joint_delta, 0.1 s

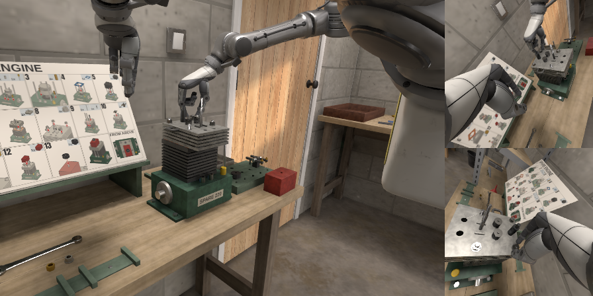R joints 95 52 -96 100 98 -34 4, 697 -71 256, 0 0 -100, 49 87 0, 6, tips 16 37 134, 16 70 136, 7 47 80, -11 44 71. L joints 109 79 -106 129 78 -39 45, 595 195 352, 0 0 -100, -81 58 0, 11, tips 15 -31 134, 16 -70 136, 7 -47 80, -11 -44 71. Torso joints 692. Base. Camera 42 512 422, 64 -71 -29, -73 -68 6

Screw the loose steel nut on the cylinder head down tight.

R497500506498509496486497t501504500i500500500m500500501r500500501 L500500500500500500500499t500500500i500499500m500500500r500500500 B500500500
